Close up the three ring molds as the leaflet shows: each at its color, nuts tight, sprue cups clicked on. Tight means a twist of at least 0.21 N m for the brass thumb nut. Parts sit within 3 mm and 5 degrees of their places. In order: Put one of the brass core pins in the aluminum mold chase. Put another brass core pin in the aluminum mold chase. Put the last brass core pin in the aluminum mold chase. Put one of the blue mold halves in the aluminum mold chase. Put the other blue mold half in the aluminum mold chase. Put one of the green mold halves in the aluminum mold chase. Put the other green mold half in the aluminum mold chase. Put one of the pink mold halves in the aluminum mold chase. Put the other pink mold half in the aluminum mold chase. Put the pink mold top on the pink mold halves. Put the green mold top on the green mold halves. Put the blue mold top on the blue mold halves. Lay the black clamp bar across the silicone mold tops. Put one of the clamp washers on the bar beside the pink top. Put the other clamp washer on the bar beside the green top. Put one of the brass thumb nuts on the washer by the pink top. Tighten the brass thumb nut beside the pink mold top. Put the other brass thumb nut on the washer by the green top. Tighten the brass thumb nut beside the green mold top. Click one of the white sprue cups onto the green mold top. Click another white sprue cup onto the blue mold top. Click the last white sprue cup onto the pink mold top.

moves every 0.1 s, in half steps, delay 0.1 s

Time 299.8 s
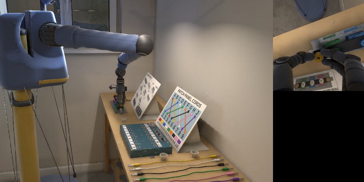C517 R469671718500600500518500598016t500478658i515514658m485520660e504546625

R500498506500514500500
R498498500500496500500
R498498500
hold
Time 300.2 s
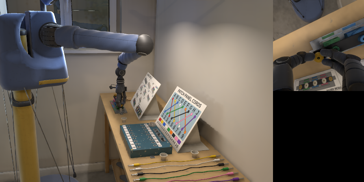C517 R469671718500600500525500597016t500479658i515514658m485521660e504545625

hold
hold
R498498500
Rm500484492
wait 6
Rt500512493i500498500m500487494
R498498502t500505498i500499500m500494498
Rt500499500i500501500m500500501
R498498504t500498500i500502500m500501500
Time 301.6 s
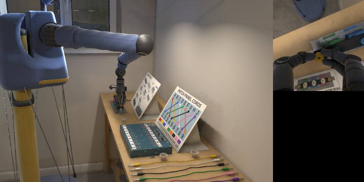C517 R469671718500600500523500597016t500480658i515515658m485522660e504545625

Rt500497500i500504500m500503500
Rt500497500i500505500m500504500
Rt500496500i500506501m500504500
Ri500506501m500501499
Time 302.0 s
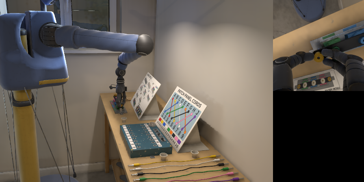C517 R470671718500600500523500597024t500476658i515519658m485524661e504545625

hold
Rt500500501i500503501
Rt500501500m500499500
Rt500501500
R498494500
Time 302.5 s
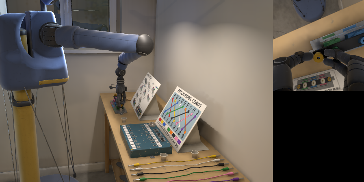C517 R469671718500600500523500597030t500473659i515524659m485526660e504545625

R498484500
R496474500t500496500i500504500m500503500
R498472492t500493500i500508500m500507500
R499474482t500493500
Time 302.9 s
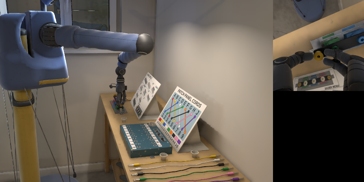C517 R470669718500600500523500597029t500474659i515525660m485525660e504543625

R505478462
R508484444
R512492422500498500500e467488403
R513496404
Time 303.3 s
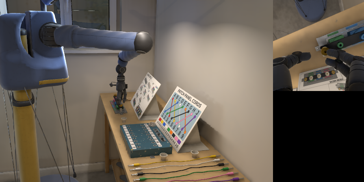C517 R471664710500600500523500597043t500466658i515532660m485532660e501541614

R515500398498496500500
R517504397498496500500
R515512406e439506392
R512520422500498500500e446502411
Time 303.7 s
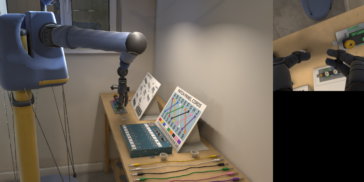C517 R474664691500600500520500598044t500466658i515533660m485532660e490540590

R508526442e458506437
R505528456
R503524474
R502520484
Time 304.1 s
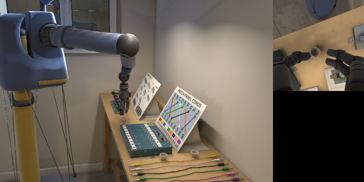C517 R477670674500600501519500598044t500466658i515533660m485532660e481542576

R498514494
R496508500
hold
hold
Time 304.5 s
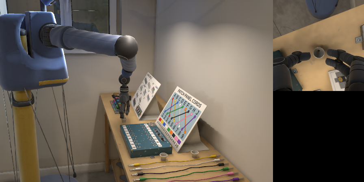C517 R478674672500600500519500598044t500466658i515533660m485532660e480543574

hold
R498506500
R498514500
R498518500
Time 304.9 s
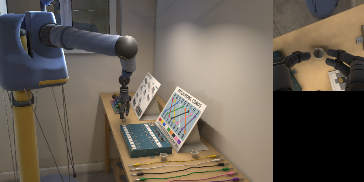C517 R478675672500600500519500598044t500466658i515533660m485532660e480544574

R498520500
R498518500
R498512500
hold
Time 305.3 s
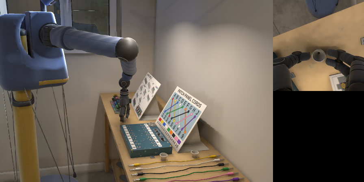C517 R478680672500600500519500598044t500466658i515533660m485532660e481546575

R496500502
Rt500506500i500496500m500496500
Rt500507500i500489500m500490500
Rm500495500
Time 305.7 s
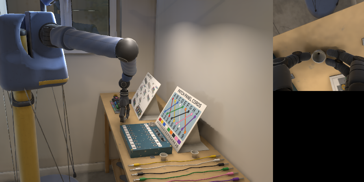C517 R478681672500600500519500598040t500469659i515531660m485530660e481547576

Rt500503500i500495500m500495500
Rt500500499i500500499m500499499
Rt500504497i500497498m500495498
Rt500509495i500494496m500492496
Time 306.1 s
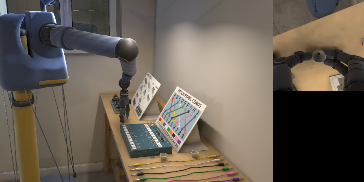C517 R478680672500600500519500598033t500471659i515526660m485526660e481546576

Rt500510496i500493497
Rt500510496i500491497m500491497
hold
hold
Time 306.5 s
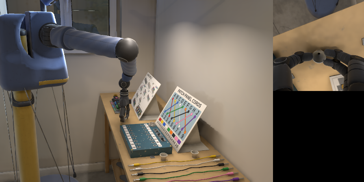C517 R478681672500600500519500598030t500473657i515525659m485525659e481547576

R498486500
R498474500
R496464506
R494460514
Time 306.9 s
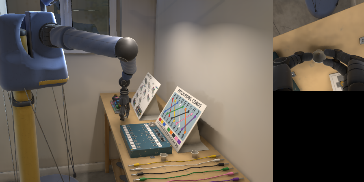C517 R478677672500600500519500598029t500473657i515525659m485524660e480546575

R495458528e513482520
R491458544e525480537
R488454564e537478551
R484450578500498500500
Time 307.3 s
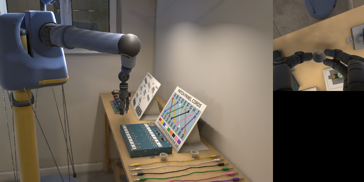C517 R477669679500600500519500598029t500473657i515525659m485524660e484542579

R482452589
R481462593
R481474599e549488601
R479484599e547492605
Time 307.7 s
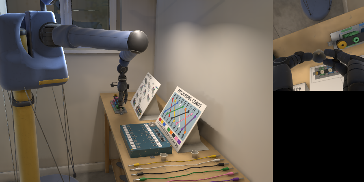C517 R473660698500600501519499598029t500473657i515525659m485524660e494538597

R479492601
R479496595e533470613
R482500585502500498500e527466601
R486500572e516490578
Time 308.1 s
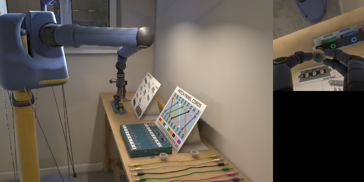C517 R470659719500600500518500598029t500473657i515525659m485524660e504534624

R486506556
R489512540
R495508526
R494514514
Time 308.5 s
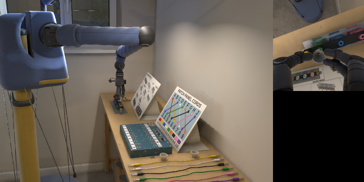C517 R468660730501600501519499598029t500473657i515525659m485524660e507534639

R496510508
R498506504
hold
hold
